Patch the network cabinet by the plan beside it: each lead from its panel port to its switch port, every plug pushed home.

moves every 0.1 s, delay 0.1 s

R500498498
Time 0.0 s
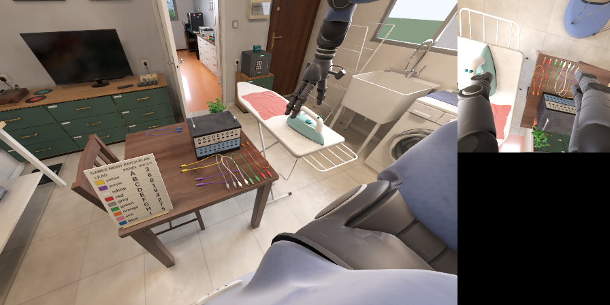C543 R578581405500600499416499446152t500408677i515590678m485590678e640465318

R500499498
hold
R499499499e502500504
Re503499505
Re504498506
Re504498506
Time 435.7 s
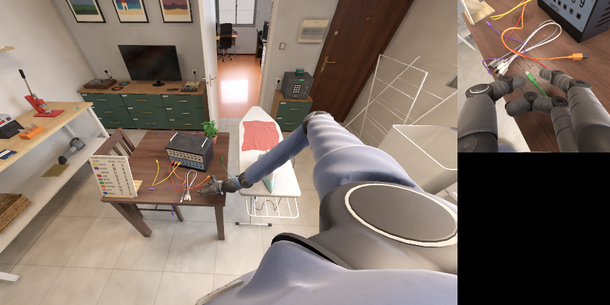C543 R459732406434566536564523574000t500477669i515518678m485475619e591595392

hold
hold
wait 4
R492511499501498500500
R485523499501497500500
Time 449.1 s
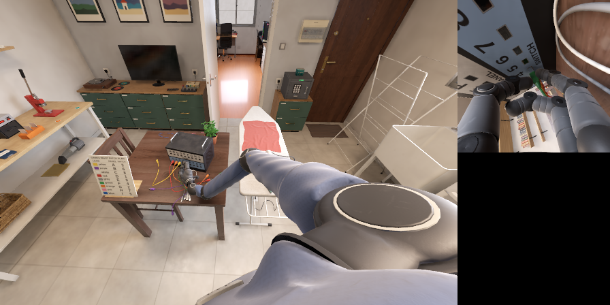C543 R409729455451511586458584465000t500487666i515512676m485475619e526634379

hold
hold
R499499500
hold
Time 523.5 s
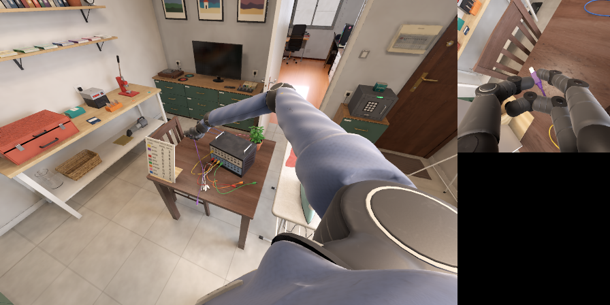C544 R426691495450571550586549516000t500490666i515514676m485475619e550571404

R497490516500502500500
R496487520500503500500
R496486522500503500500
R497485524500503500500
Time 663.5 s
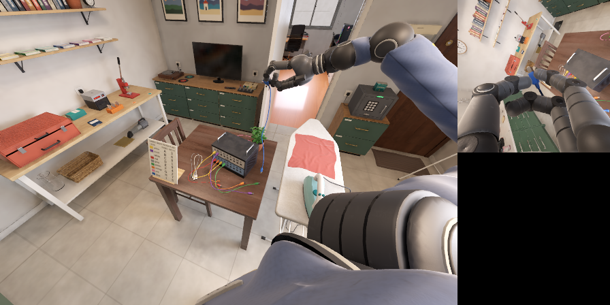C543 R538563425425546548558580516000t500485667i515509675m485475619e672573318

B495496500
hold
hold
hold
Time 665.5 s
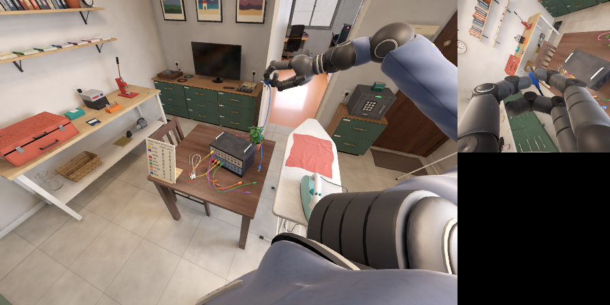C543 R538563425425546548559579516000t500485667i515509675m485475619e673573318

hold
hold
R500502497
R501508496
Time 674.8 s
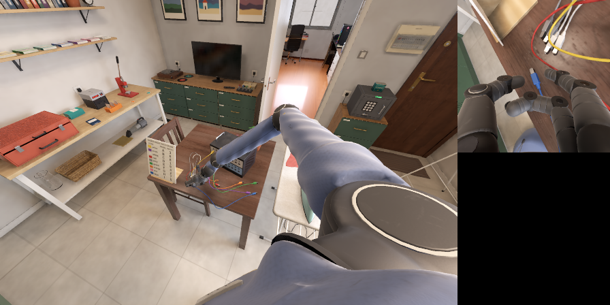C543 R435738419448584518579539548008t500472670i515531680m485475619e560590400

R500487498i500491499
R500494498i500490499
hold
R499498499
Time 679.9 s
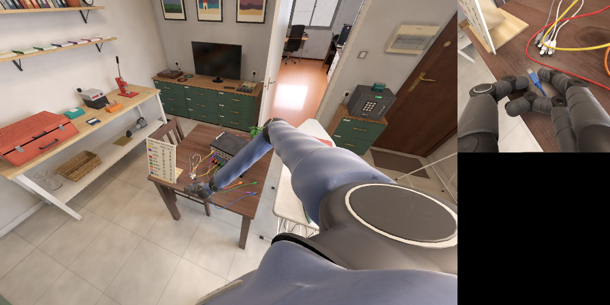C543 R434744419455566560588523542000t500480669i515516678m485475619e550605396

Ri500502500
Rt500502497
Rt500501497i500501501
R500500499i500501502
Rt500499500
Rt500499502i500502503
R499501499i500503503
Ri500505503
Rt500500501i500506502
Rt500507501i500503501
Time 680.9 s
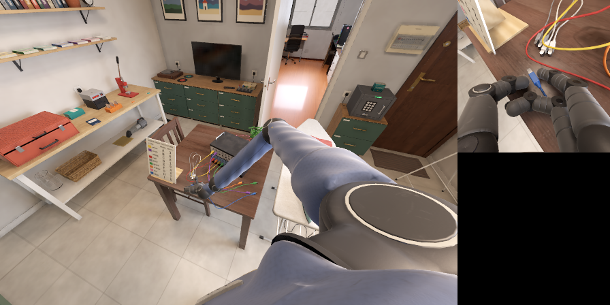C543 R434744419455566560588522542000t500480668i515515679m485475619e550605397

Ri500483493
Ri500483493
Rt500508497
Rt500511494i500488494
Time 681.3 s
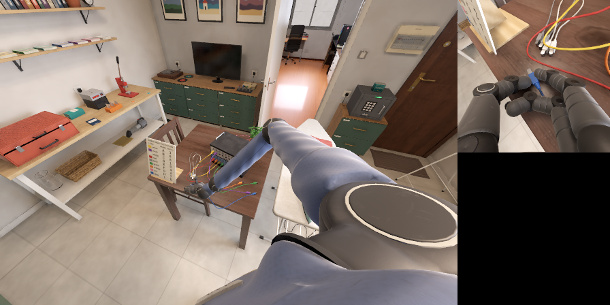C543 R434744419454566560588523542000t500484669i515509676m485475619e550605397

Rt500512494i500488494
Rt500513494i500487494
Rt500514493
Rt500515493
Rt500516492
Rt500517492
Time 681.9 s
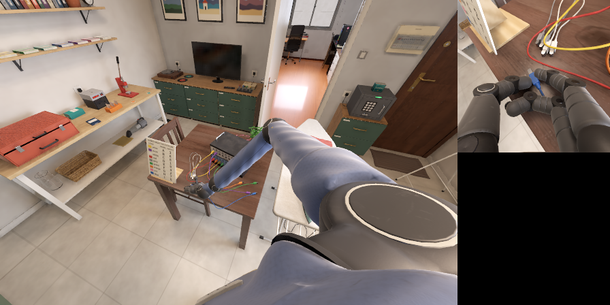C543 R434744419454566559588523542000t500486668i515510676m485475619e550605397

hold
hold
Ri500485493
R502500500t500514493
R502496501499500501500t500513493
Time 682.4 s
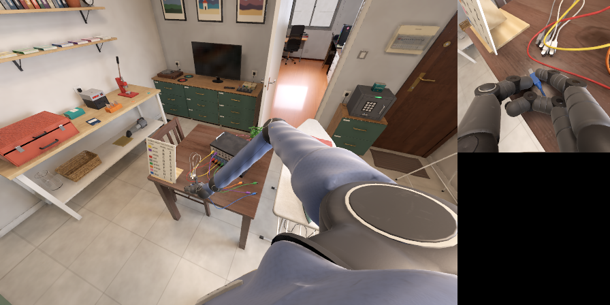C543 R434744419454566559588523542000t500487668i515512677m485475619e550605397

R501489502496499503500t500511494
R499476505492499506500t500509495e520482505
R501465507489501508500t500507495e528476506
R505458508489505509500t500505496e533477504
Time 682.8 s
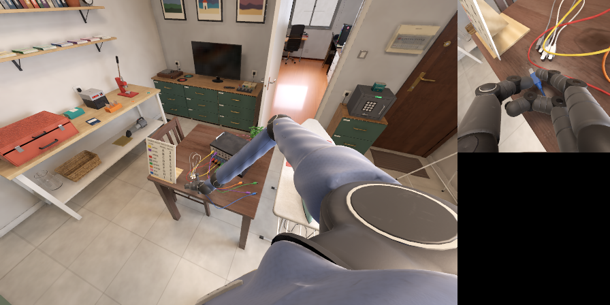C543 R434736420449568553586534539000t500488668i515512677m485475619e558599398

R509457508490511508500t500503496e532481502
R513458508494518506500t500503496
R517463507496523504500
R521469507497526504500
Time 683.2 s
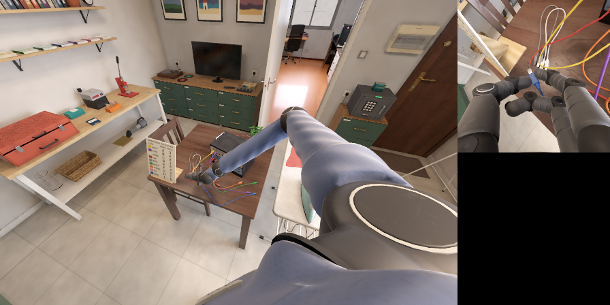C543 R439719424455569557588545514000t500484667i515509676m485475619e570593398

R524476507498527505500
R524486505498528505500
R523492505498529505500
R521498504499527505500
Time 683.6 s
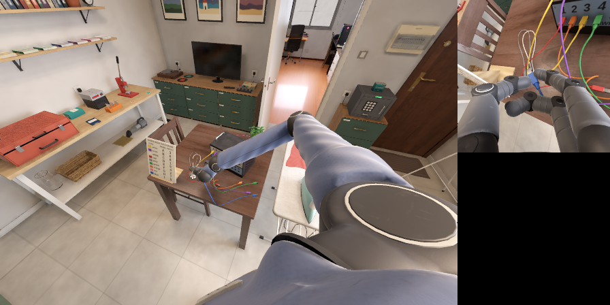C543 R450713427475569568582552477000t500484667i515509676m485475619e575600395

R520501503500525505500e499537485
R518503502501523505500e497540482
R516503503501523504500e496548479
R517506503501522504500e493549476
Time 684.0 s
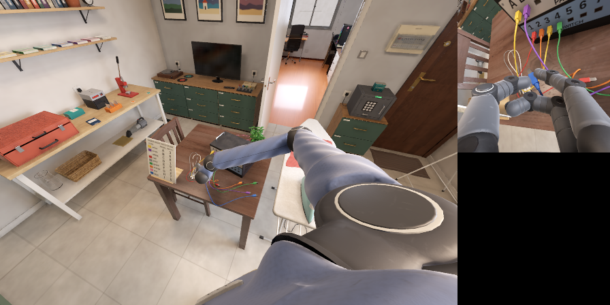C543 R458714429493569572566558452000t500484667i515509676m485475619e576617387

R521509505501523506500e495546474
R526515507502524508500e501543471
R528521510503526508500e502540474
R528523511504526509500e500530478
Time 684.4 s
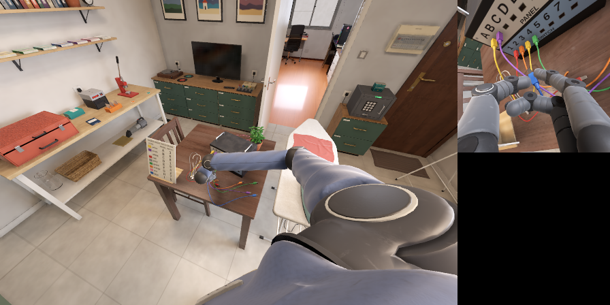C543 R469720434510568572539564434000t500484667i515509676m485475619e577636376

R522520510507521511500e505502497
R516514507510514514500e511470519
R513508506511508515500e511452530
R510504504510503514500e506448532
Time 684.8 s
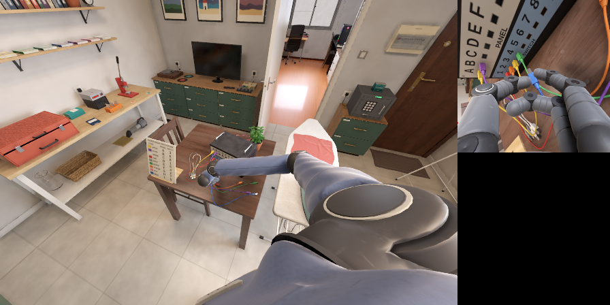C543 R476727438515562577510576436000t500484667i515509676m485475619e580629379

R507503503509501513500e499452530
R506502502508500513500e492455527
R506501502508499512500e486461523
R505501502509499512500e479465521
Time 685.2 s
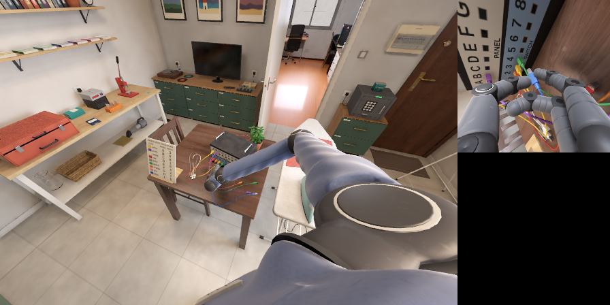C543 R479728440505554584495584446000t500484667i515509676m485475619e576610390

R505502501509500513500e470470519
R505501501509500513500e464476516
R505501502509500512500e461485512
R504501500507500509500e469495506
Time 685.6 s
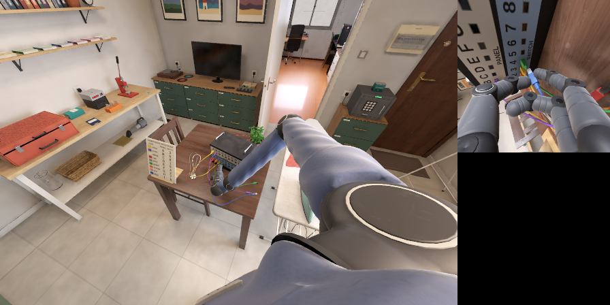C543 R481729441496543590479588457000t500484667i515509676m485475619e562599397

R502500500505500507500e476500503
R502499499504501506500
R502500499504501505500e482506500
R500500500504500505500e487515496
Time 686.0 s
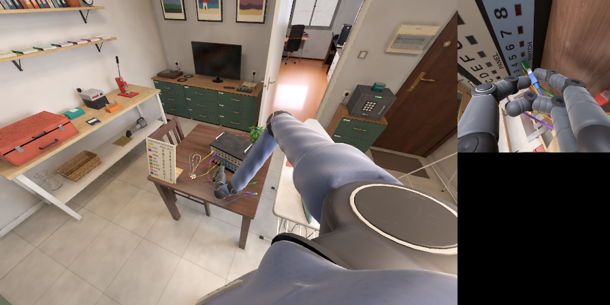C543 R482729442492537593470588463000t500484667i515509676m485475619e552598399

R499501500504500505500e498529490
R503500499505501505500e504536486
R505500499505501505500e498531488
R504499500506500506500e490522491
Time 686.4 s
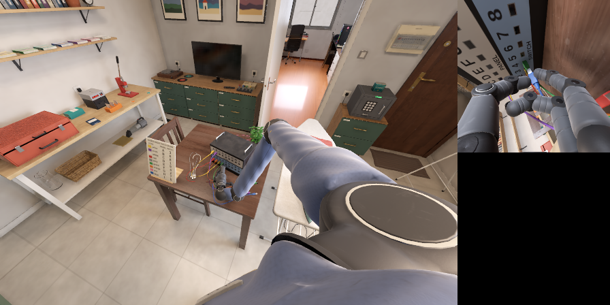C543 R483729443491531594463587467000t500484667i515509676m485475619e551608395

R505502507508500509500e490529487
R508504514511500513500e499541480
R508506511509500512500e519547475
R508503507507500508500e536545472
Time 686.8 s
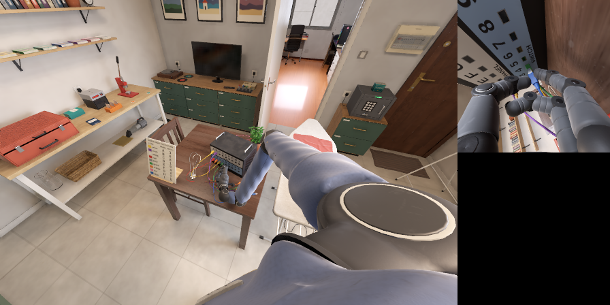C543 R485731447486519597450583476000t500484667i515509676m485475619e552622388

R508499505505500504500e533532478
R505498502503500502500e520518486
Re508508494
hold
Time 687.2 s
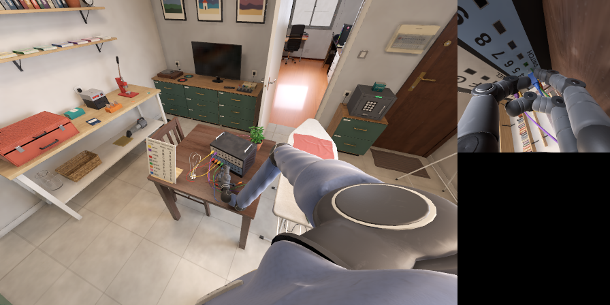C543 R486731449487515598446582480000t500484667i515509676m485475619e560630383

hold
hold
hold
hold
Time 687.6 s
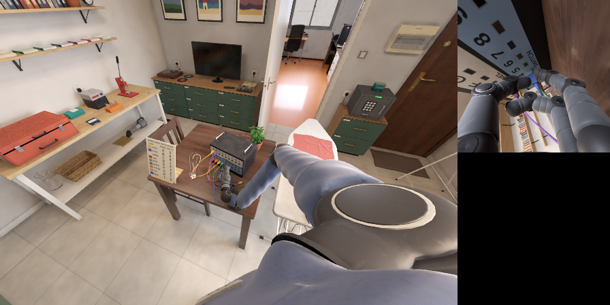C543 R487731449486515598446582480000t500484667i515509676m485475619e561630382

hold
R500498499
hold
hold
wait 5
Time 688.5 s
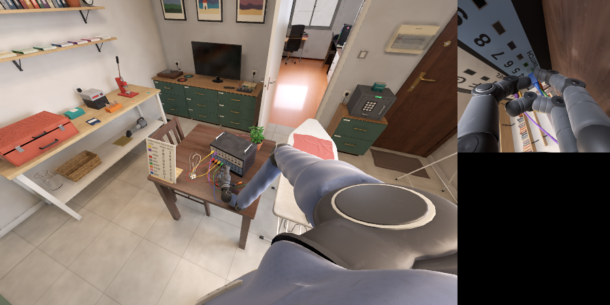C543 R487731449486515598446582480000t500484667i515509676m485475619e561630383

hold
hold
hold
hold
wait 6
